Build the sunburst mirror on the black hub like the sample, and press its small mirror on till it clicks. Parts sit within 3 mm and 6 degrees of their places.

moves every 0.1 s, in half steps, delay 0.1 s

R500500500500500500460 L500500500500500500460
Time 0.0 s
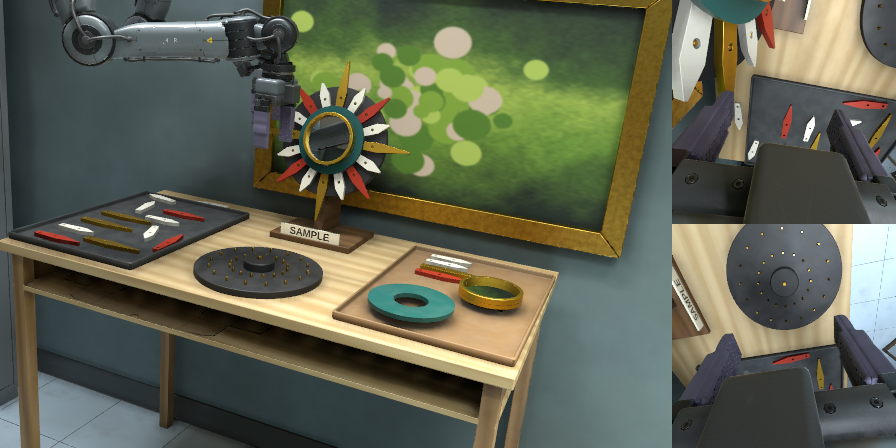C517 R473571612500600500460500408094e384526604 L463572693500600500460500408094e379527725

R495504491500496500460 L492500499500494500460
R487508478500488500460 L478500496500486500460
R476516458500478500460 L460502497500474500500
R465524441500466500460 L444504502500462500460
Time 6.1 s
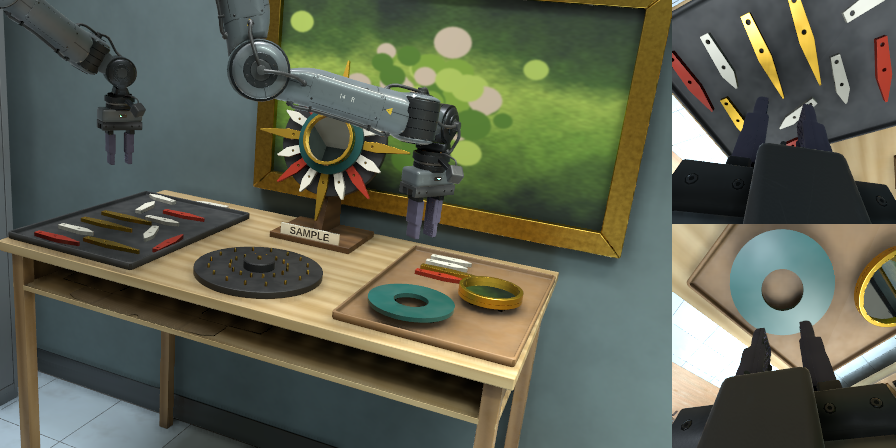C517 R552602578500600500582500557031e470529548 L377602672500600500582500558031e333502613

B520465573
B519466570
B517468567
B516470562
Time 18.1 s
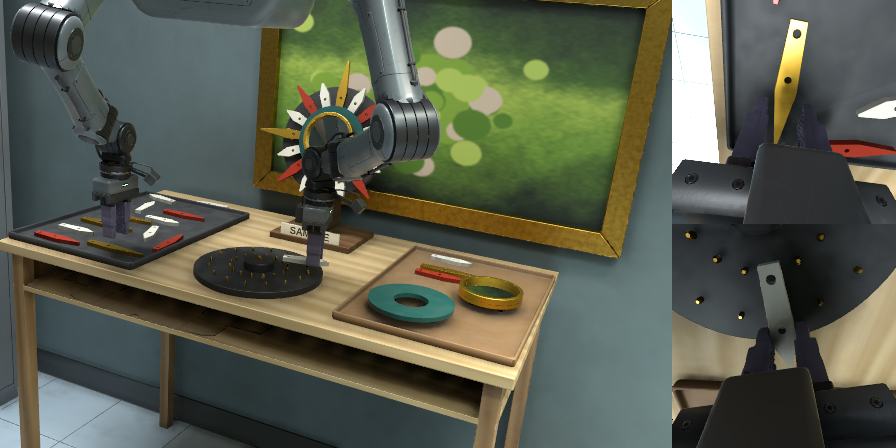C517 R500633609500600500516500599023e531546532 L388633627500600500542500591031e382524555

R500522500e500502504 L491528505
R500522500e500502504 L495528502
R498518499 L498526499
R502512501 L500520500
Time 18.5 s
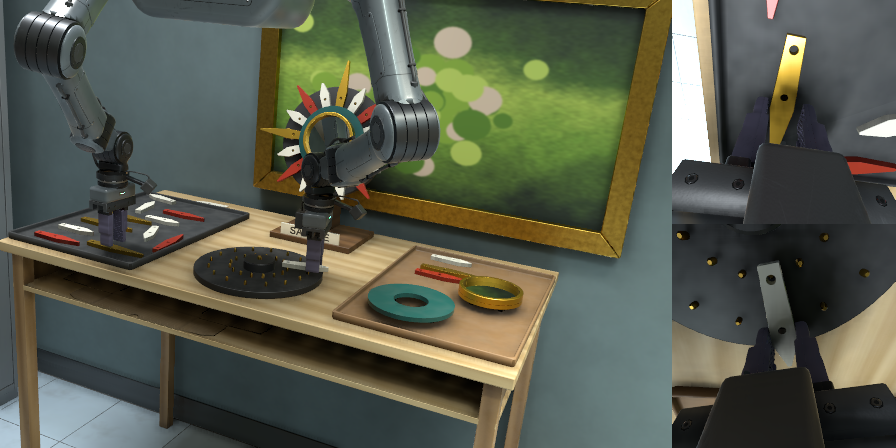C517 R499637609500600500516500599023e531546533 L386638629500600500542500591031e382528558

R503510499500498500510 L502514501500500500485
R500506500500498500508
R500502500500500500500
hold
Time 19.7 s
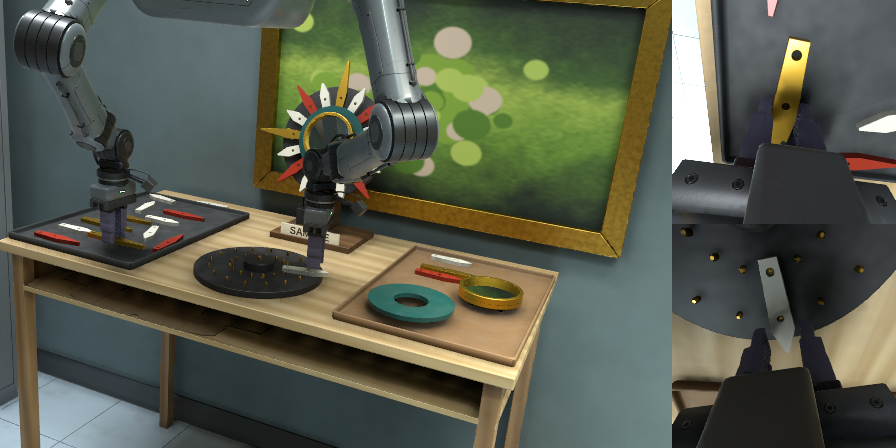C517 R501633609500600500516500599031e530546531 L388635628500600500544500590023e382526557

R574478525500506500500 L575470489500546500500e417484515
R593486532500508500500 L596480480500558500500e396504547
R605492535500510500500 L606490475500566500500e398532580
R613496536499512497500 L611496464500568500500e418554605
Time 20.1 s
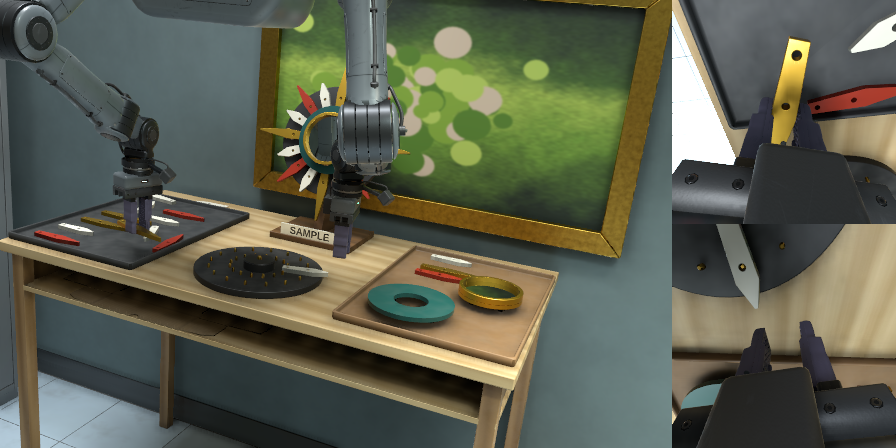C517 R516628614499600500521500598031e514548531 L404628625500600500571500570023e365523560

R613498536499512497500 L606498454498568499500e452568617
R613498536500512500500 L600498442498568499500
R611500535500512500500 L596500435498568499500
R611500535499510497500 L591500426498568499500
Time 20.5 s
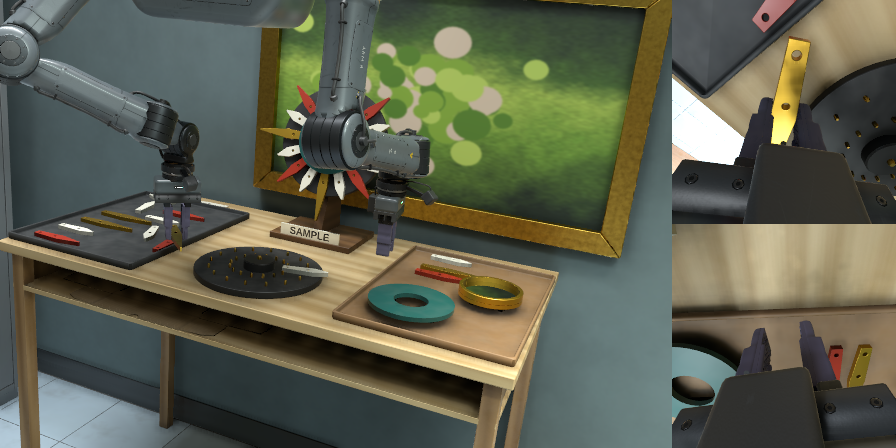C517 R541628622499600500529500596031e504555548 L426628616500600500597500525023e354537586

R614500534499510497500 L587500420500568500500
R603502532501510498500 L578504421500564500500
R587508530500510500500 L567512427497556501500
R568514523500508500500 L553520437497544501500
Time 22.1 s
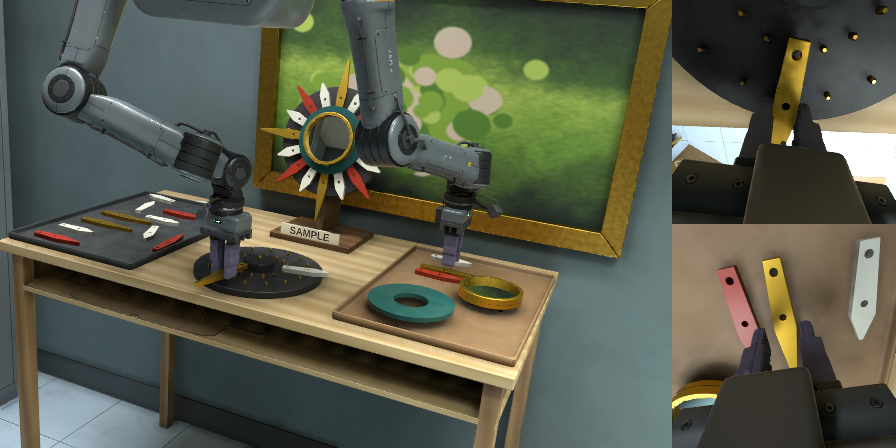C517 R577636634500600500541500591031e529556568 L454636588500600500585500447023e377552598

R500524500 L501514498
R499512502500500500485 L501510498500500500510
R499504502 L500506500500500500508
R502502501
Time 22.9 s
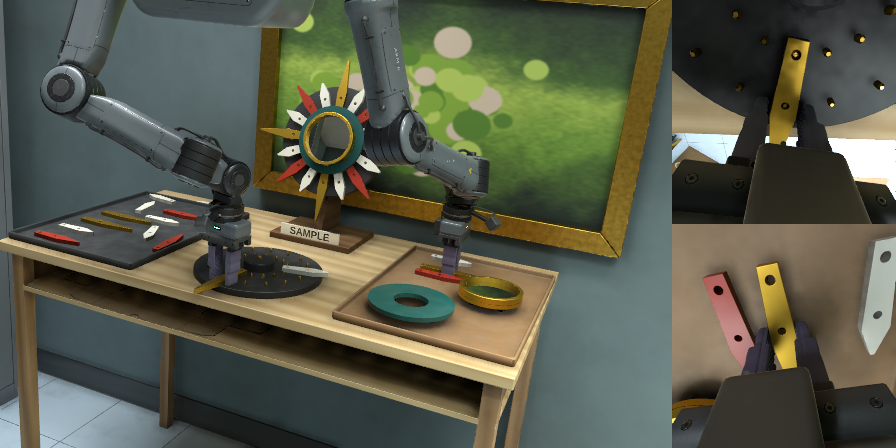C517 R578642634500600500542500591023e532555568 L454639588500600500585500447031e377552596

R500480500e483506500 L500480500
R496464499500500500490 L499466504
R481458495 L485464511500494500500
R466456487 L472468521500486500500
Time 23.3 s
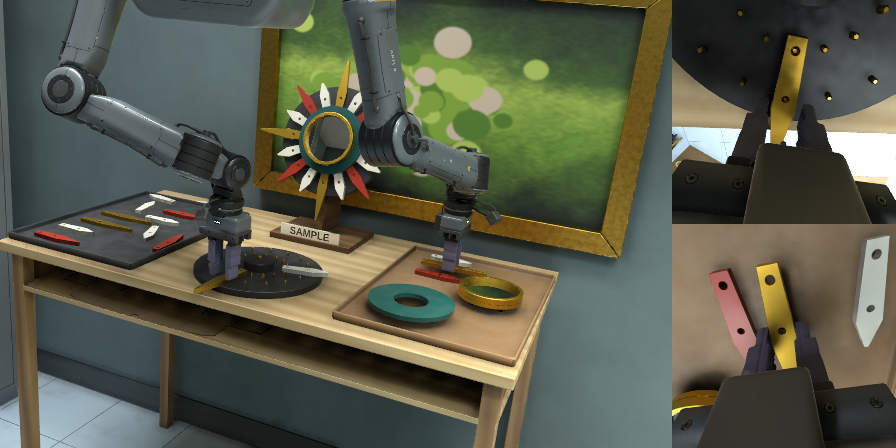C517 R577637634500600500542500591023e528556568 L454635588500600500585500447031e377553598

R442464473500502500500 L452472535500476500500
R420472462500504500500 L435478550500468500500
R400482454499504502500 L418488562499460502500
R389490450499504502500 L408494571500454500500
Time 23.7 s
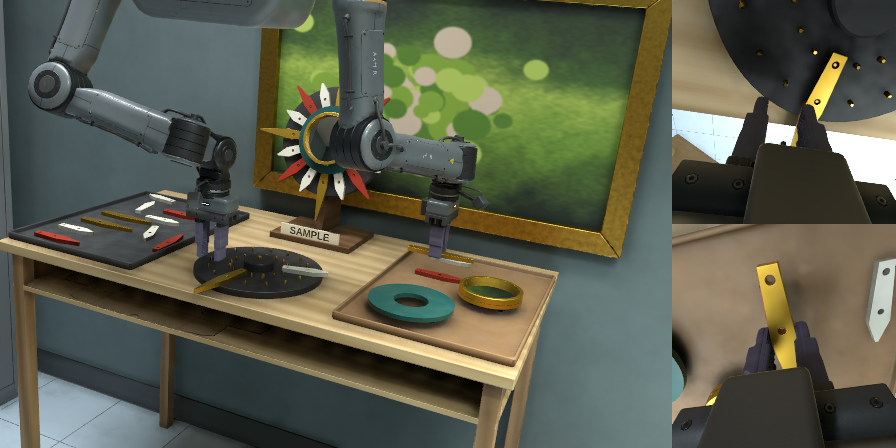C517 R568629630501600500543499590023e514558563 L447629594500600500591500459031e367550601

R385496448500506500500 L404496574500452500500
R383500448500506500500 L406498570500452500500
R387500449499504502500 L408502569501454498500e439424442
R392500451499504502500 L407502569503454499500e450432459
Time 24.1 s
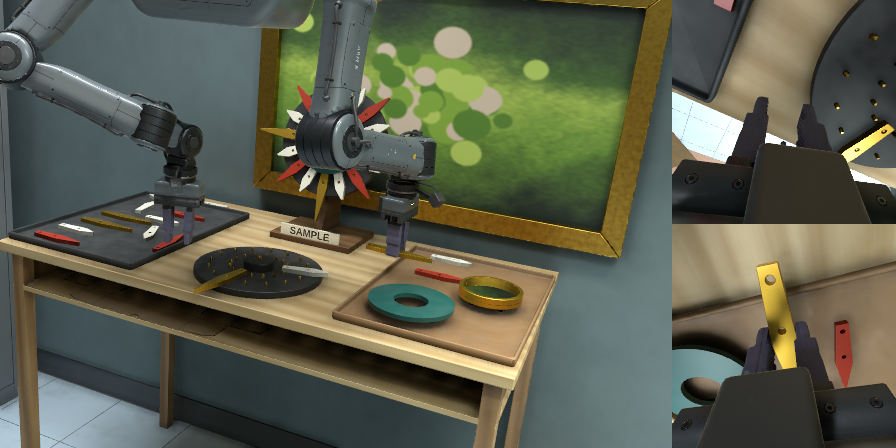C517 R540627618501600500547500588023e502554543 L424627612500600499600500497031e348537592

R393502456500504500500 L407500569502454501500e477444450
R395502455500504500500 L412500564500456500500e520460422
R402504453502504501500 L411502562500456500500e557480410
R406510459501504503500 L402500565500454500500e579504426
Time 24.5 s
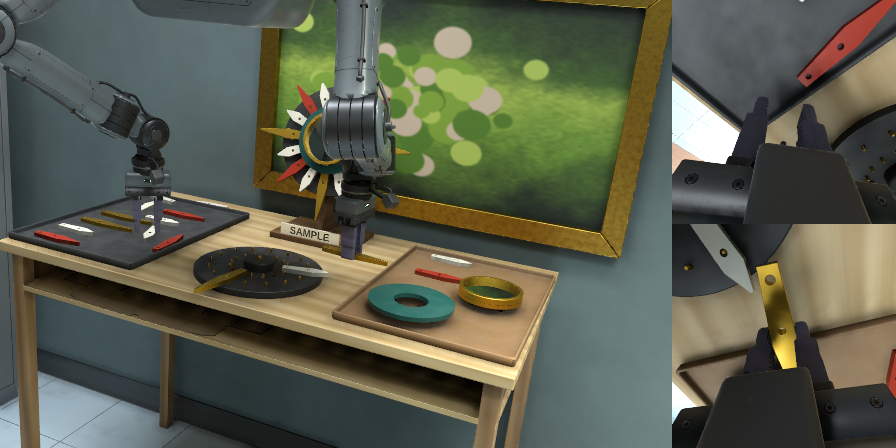C517 R516627608501600500550500587023e514544524 L404627627500600500595500531031e344524579

R420520464499504502500 L395500566500452500500e584526456
R436528473 L393500564502452501500e575542489
R459524479 L397500561500452500500e558552516
R477516489 L398500559499452502500e536556540
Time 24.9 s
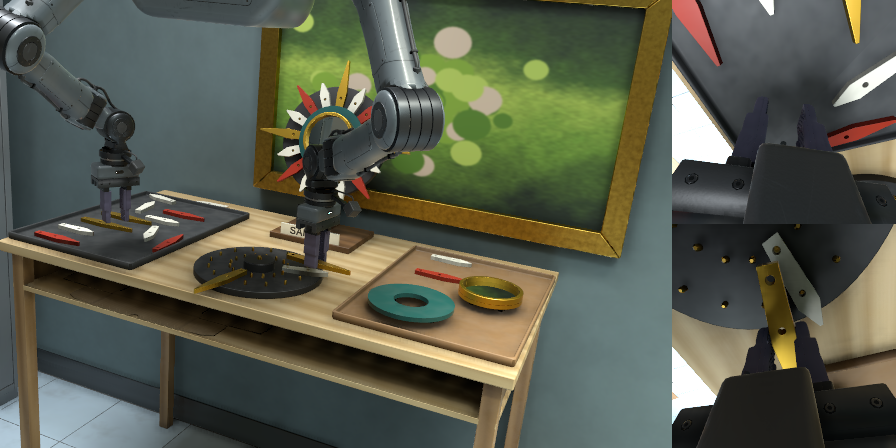C517 R499631600500600500552500585023e532540523 L382628641500600500578499563031e361529568

R486514497 L403502555499456502500e514550553
R496512500 L412506549500460500500e498540555
R500508500 L428512541500468500500e480522550
L445518530499476502500e476512540
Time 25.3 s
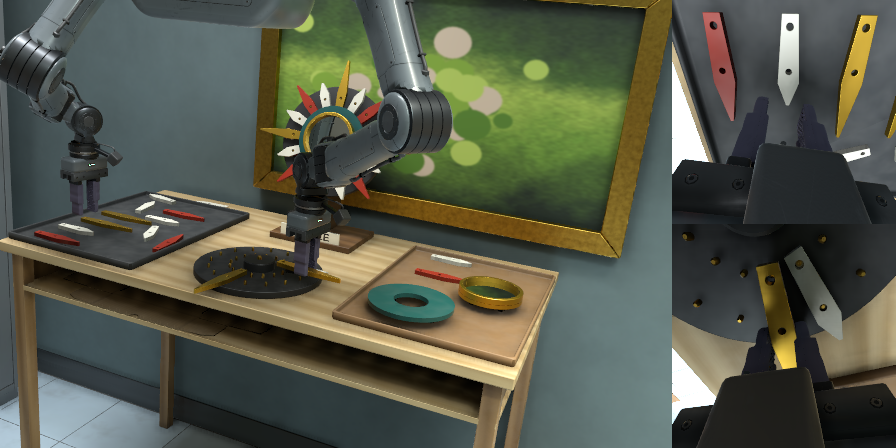C517 R495635598500600500552500585023e534541525 L361628653500600500552500585031e366539578

L462518520499482502500
L480514512500490500500
L491506505500496500500
L497502501
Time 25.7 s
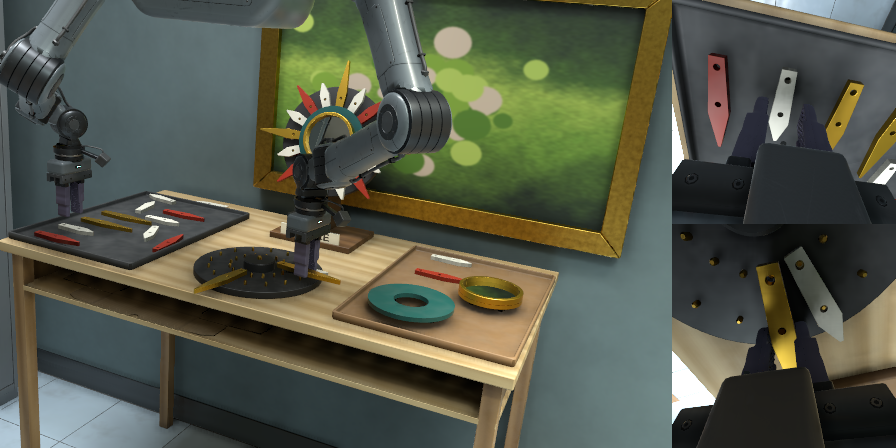C517 R495635598500600500552500585023e533541526 L352632658500600500539500592031e363542585

hold
R500500500500502500500 L500500500
L500500500
R500502500
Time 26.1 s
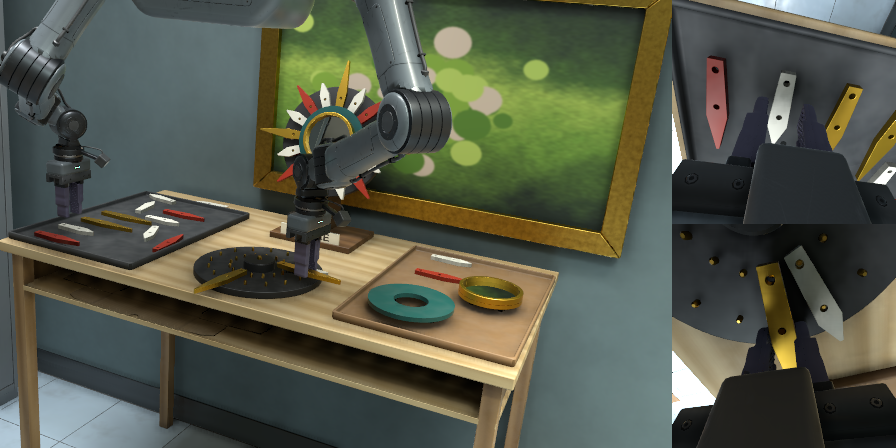C517 R495635598500600500552500585023e533541525 L352632658500600500539500592031e363542585

R501506498
R501510498500502500500
R500514500
R500514500
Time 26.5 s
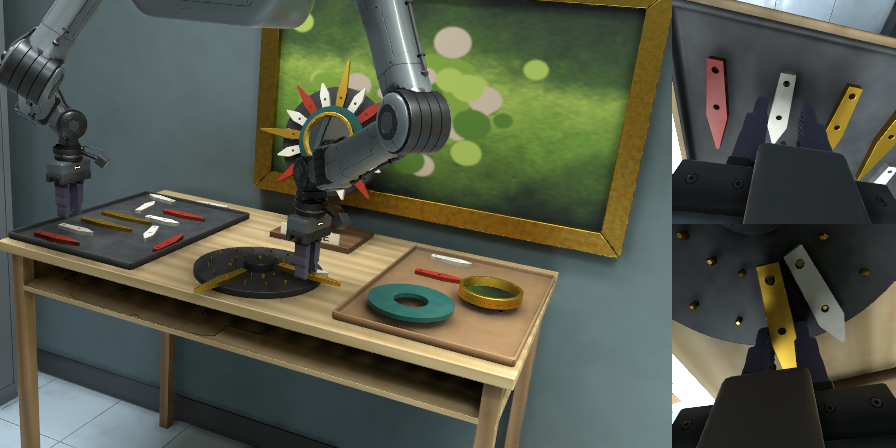C517 R496636598500600500553500585023e533542526 L352632658500600500539500592031e363542585

R500512500500500500510
R500506500500500500508
R500502500
hold
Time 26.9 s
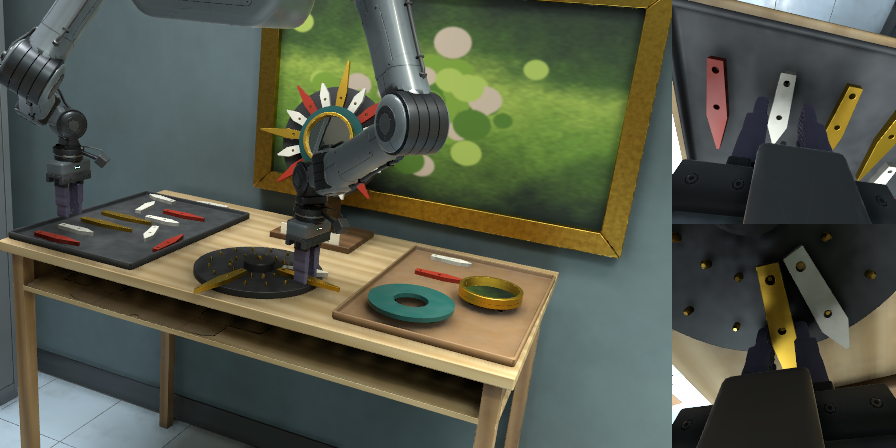C517 R495639598500600500554500584023e533542527 L352632658500600500539500592031e363542585

hold
hold
hold
R500486500 L518500492
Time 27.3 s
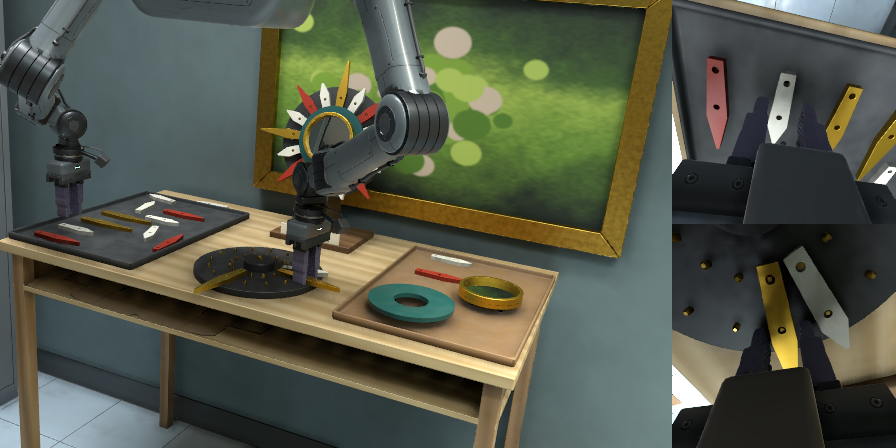C517 R495639598500600500554500584031e533542527 L352632658500600500539500592031e363542585

R500470500 L544500481500502500500
R512462503 L547500478
R527464508500498500500 L534500485500502500500
R546470520 L515498495
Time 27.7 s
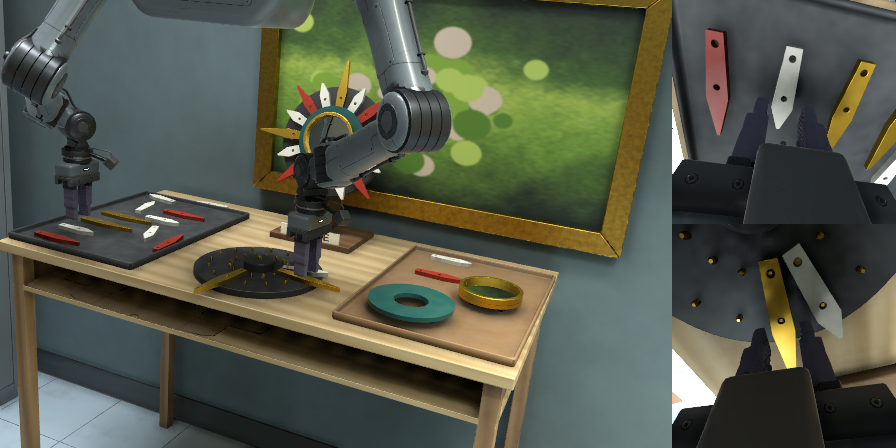C517 R497633598500600500553500585031e533541524 L359632654500600500540500592031e366541581

R567476526500496500500 L505500498
R586484532500494500500
R602490536500494500500e392528518 L500500500
R610496537e397538548
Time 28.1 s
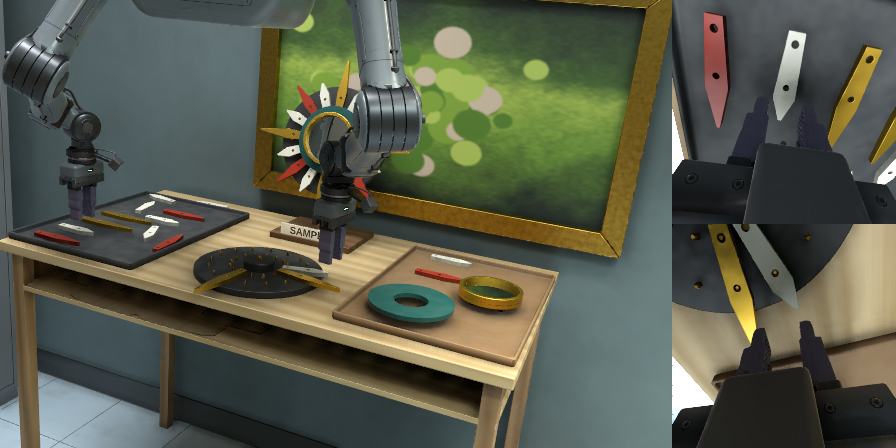C517 R511628603500600500551500586031e520541521 L361632654500600500540500592031e367541579

R612498537501496498500e426544574
R614500538499494497500e453546591
R613500540499494497500e480542602
R609498540500494500500e508536600
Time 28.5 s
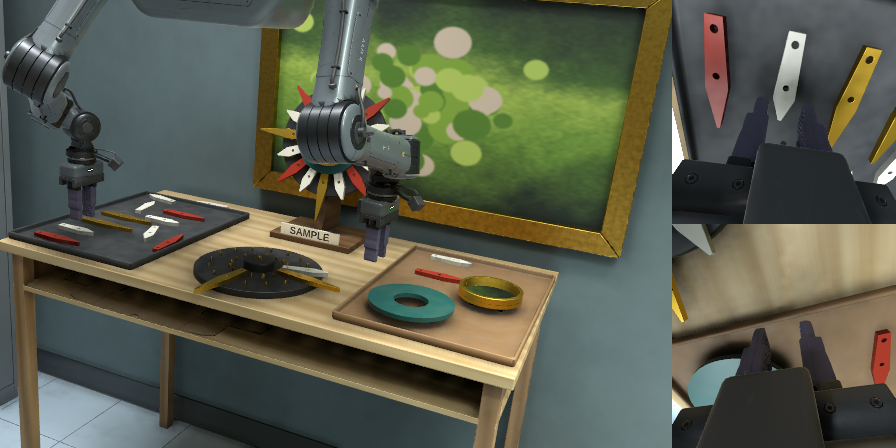C517 R532627610499600500548500588031e501551536 L361632654500600500540500592031e367541579

R611498539e534528595
R604502536499496497500e552520576
R593508532499496497500e562512556
R576514525500496500500e566504534
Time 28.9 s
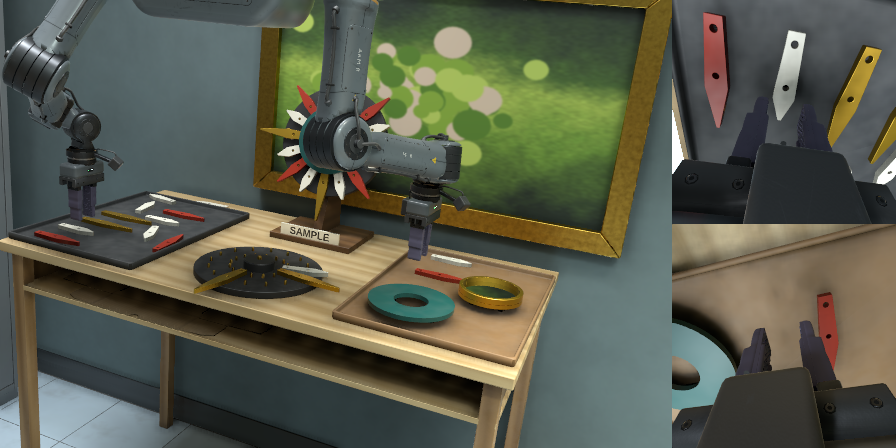C517 R558628620499600500544500590031e507557556 L361632654500600500540500592031e367541579

R561518520e564496518
R542516514501498498500e547496506
R521512506
R507508503
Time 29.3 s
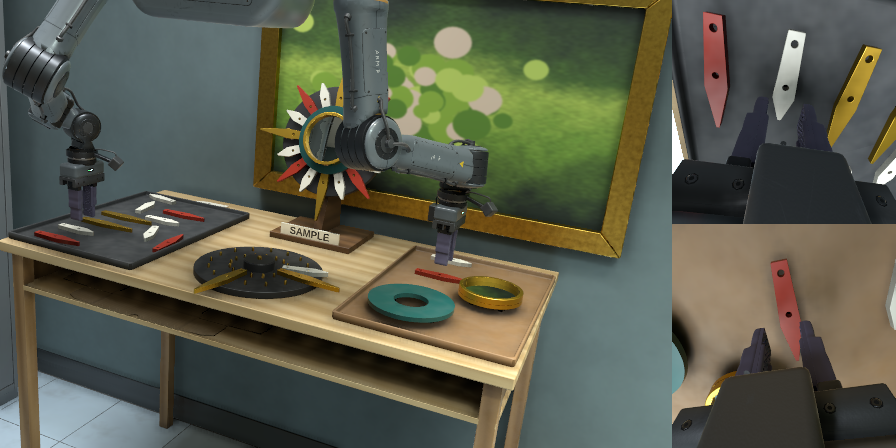C517 R572631624500600500542500591031e520557562 L361632654500600500540500592031e367541579

hold
hold
hold
L498516499
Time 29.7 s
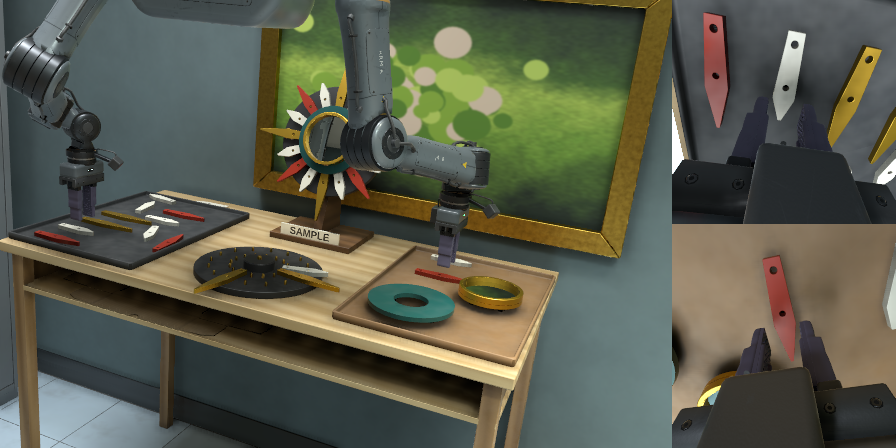C517 R573632624500600500542500591031e521557562 L361632654500600500540500592031e367541579

L497534501
L499538502
L500534500
L500524500
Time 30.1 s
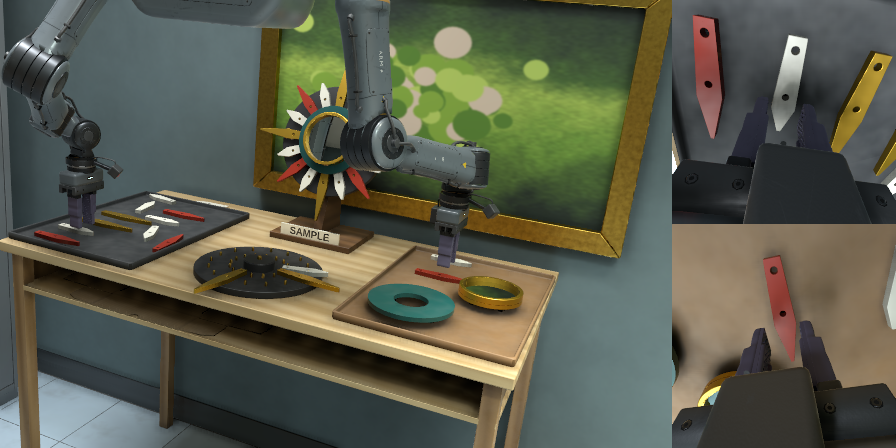C517 R573632624500600500542500591031e521557562 L361638654500600500540500592031e366541581

L500512500502500501485
L500506500
hold
hold
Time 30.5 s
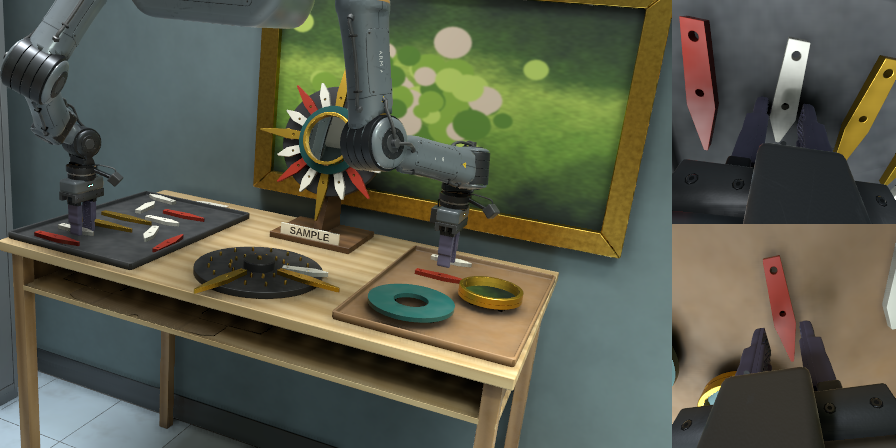C517 R573632624500600500542500591031e521557562 L361641654500600500540500591031e365541581

hold
hold
L500496500
L500480500498500499490
L503464499498502499500
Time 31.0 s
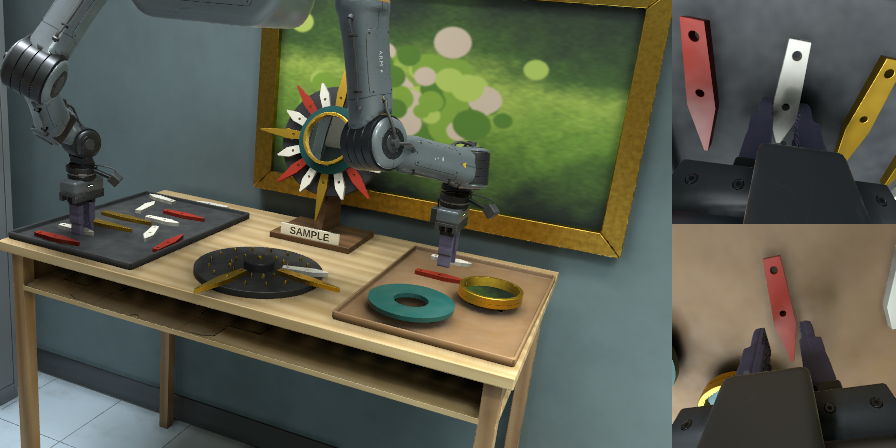C517 R573632624500600500542500591031e521557562 L361641654500600500540500591023e365541581

L514456492500510500500
L526458482500518500500e495482474
R501500498 L548464471500530500500
L564470463500544500500
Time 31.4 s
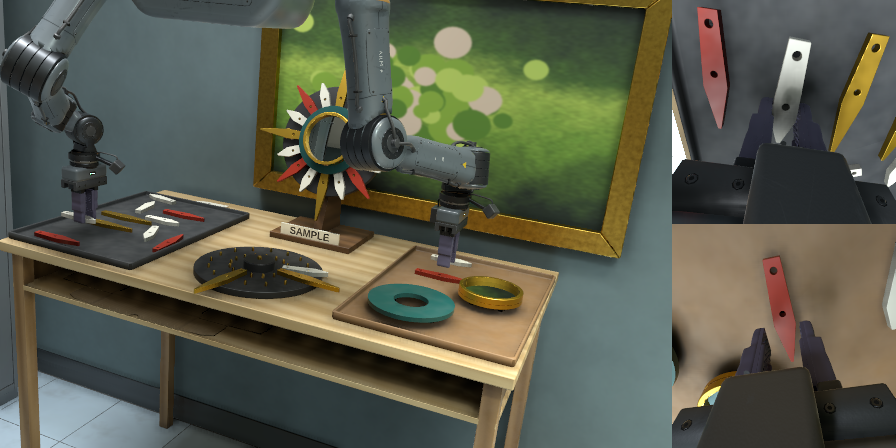C517 R573632624500600500542500591031e521557562 L364632652500600500547500588023e366539577

L581480452500556500500
L590488447500562500500
L593496444500564500500e434448493
L594500442501564498500e417456521
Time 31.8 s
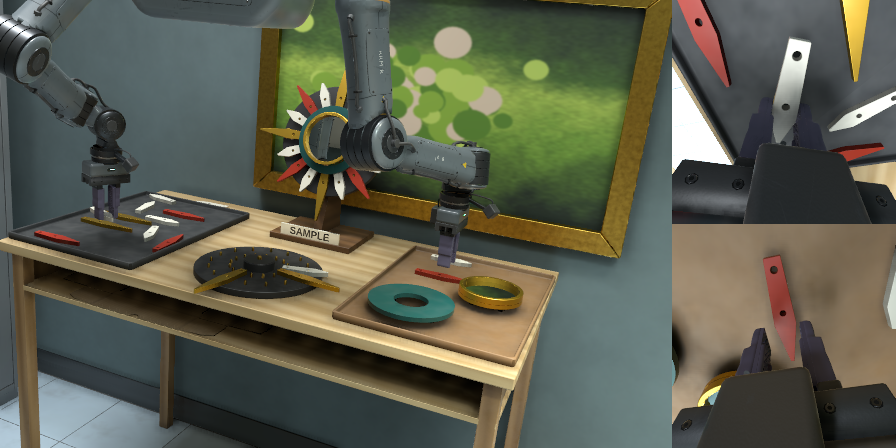C517 R573632624500600500542500591031e521557562 L380628642499600500578500563023e360530570

L594500440501564498500e413472552
L595500438501564498500e423494582
L592500440500564500500
L589500438500562500500e477536592
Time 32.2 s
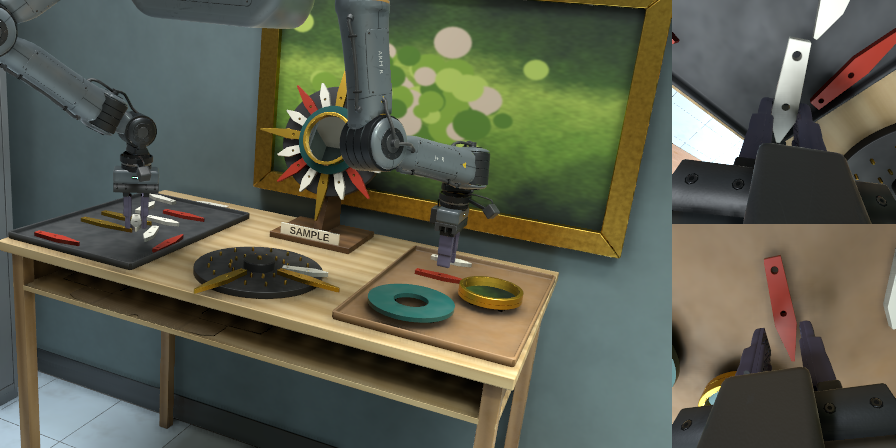C517 R573632624500600500542500591031e521557562 L401628629500600500598500519023e342524581

L588500436498562499500e512552567
L592500431498564499500e540564557
L591500433498566499500e561572554
L591500433500564500500e575574560
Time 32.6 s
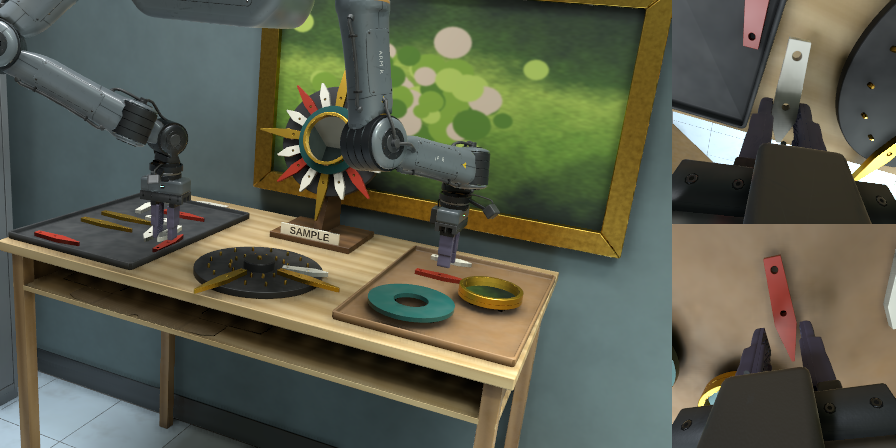C517 R573632624500600500542500591031e521557561 L420628615500600500596500471023e343534598

L582504438500560500500
L573510445499554502500
L559518454497544501500
L546524464498532499500
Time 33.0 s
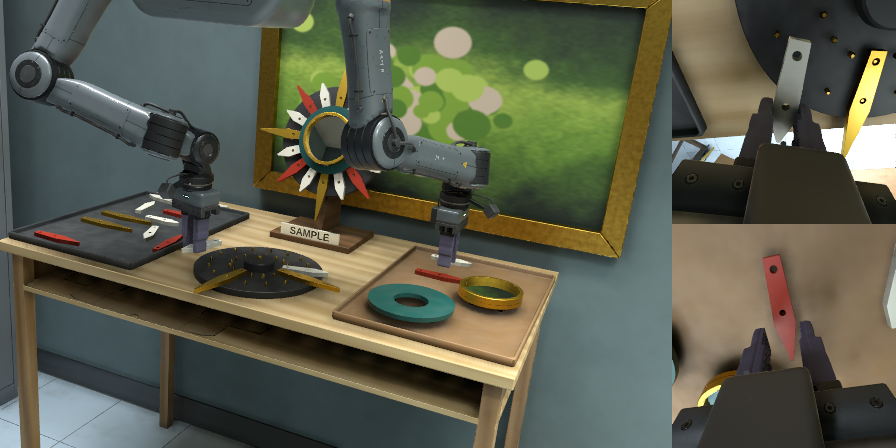C517 R573632624500600500542500591031e522557561 L438629602500600501573501431023e360549610

L529522475498522499500
L517516485500512500500
L507512494
L501510498
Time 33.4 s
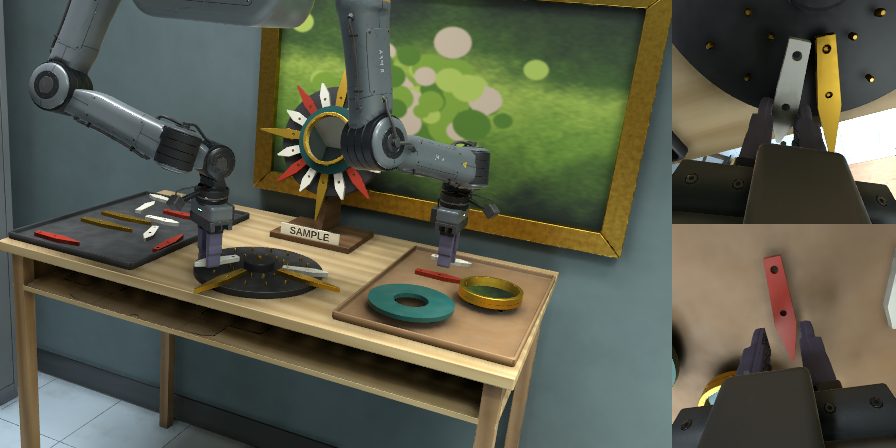C517 R573632624500600500542500591031e521557561 L446634596499600500559500419023e367552609

hold
L500502500
hold
hold
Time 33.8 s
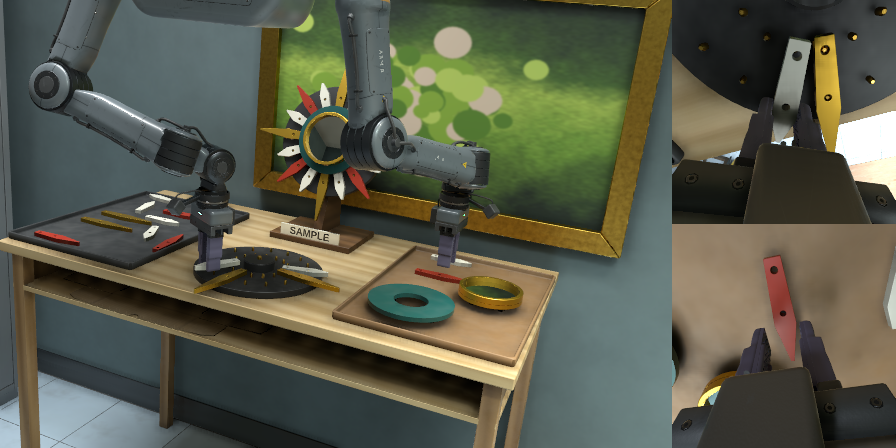C517 R573632624500600500542500591031e521557561 L446635596500600500559500419023e367552608

R500516500 L499502502500502500500
R501532503 L499506502
R503536499 L499512502
R501532498 L500514500
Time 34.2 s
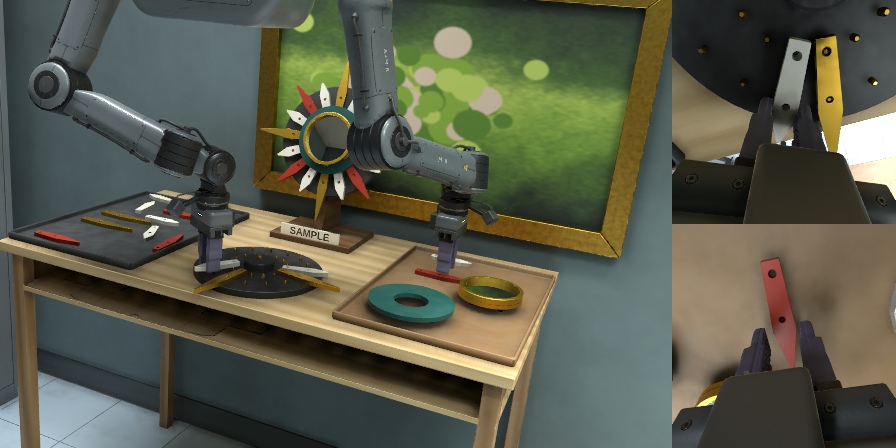C517 R573637625500600500542500591031e524556560 L446636596500600500558500419023e367552608

R498524499 L500514500
R499514502500500500485 L498512499500500500510
R501506503 L500506500500502500508
hold
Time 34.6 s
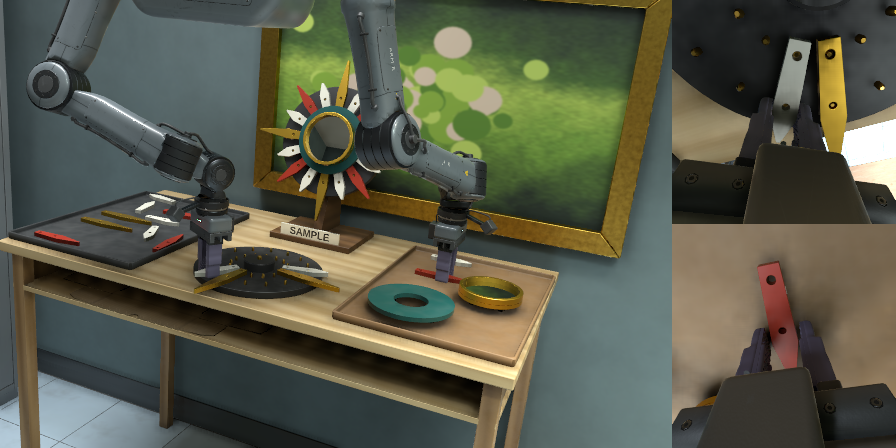C517 R573641625500600500542500591031e527556559 L445639596499600500558500419023e367551606

hold
hold
hold
R500496500 L500496500
R500482500 L500482500
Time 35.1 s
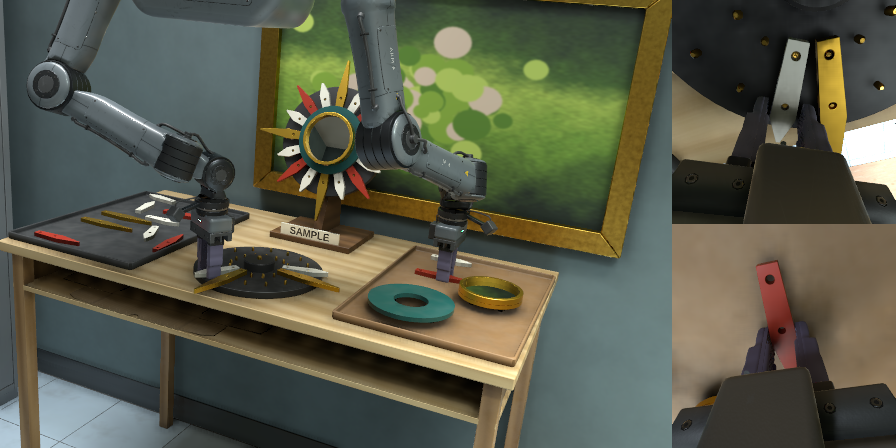C517 R573641625500600500542500591023e528555559 L446639596500600500558500418031e367551606

R496464500500500500490 L499466504500498500500
R483456500500496500500 L490462515500494500500
R464456499500490500500 L480466529500490500500
R437462497500484500500 L466472549500482500500
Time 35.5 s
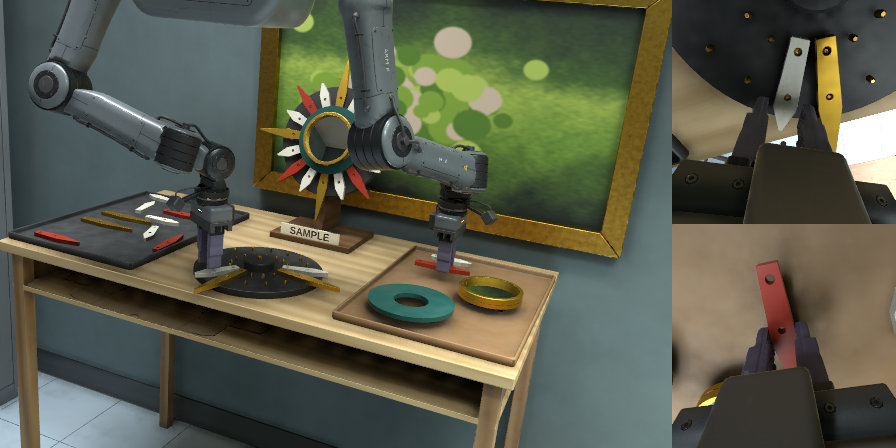C517 R573636625500600500541500591023e523556560 L445634597500600500559500419031e366552610

R414470494499478502500 L456478569500474500500
R395482493499474502500 L448486583500468500500
R386490494500472500500 L444494594500464500500e446456434
R383496491500470500500 L441498597500464500500e461456425
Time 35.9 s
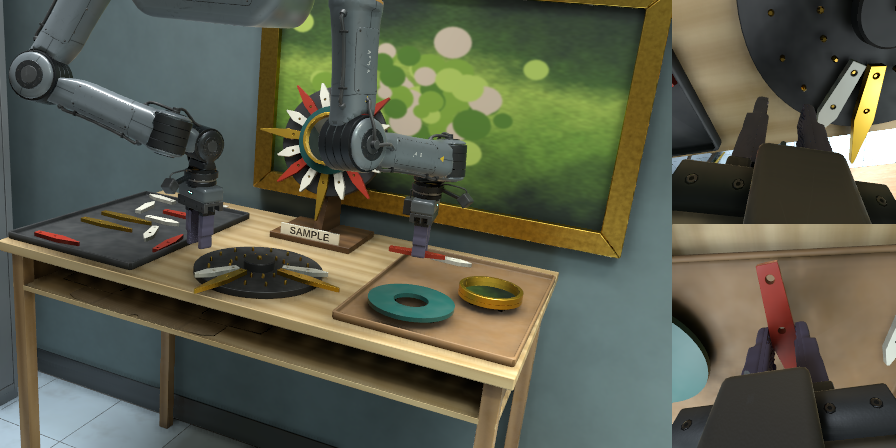C517 R554628624500600500526500597023e511557556 L436628612500600500573500432031e355546608

R383500493499470502500 L440500599500464500500e483462422
R380500494499468502500 L443504596502466501500e519476413
R379500496500468500500 L447508587502470501500e555492410
R388506490500470500500 L456514569500474500500e567504432
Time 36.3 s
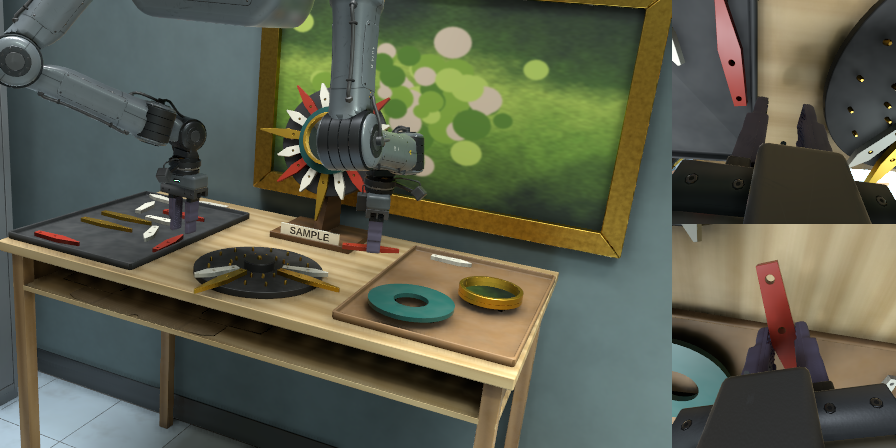C517 R528627623500600500503500600023e511554543 L423628633500600500589500454031e353538590

R400512493501474503500 L465520555502480501500e560510461
R417520498501480503500 L476518540502488501500e541510482
R436528499500484500500 L487512523500492500500e522508494
R458524498500488500500 L494506510e508504501
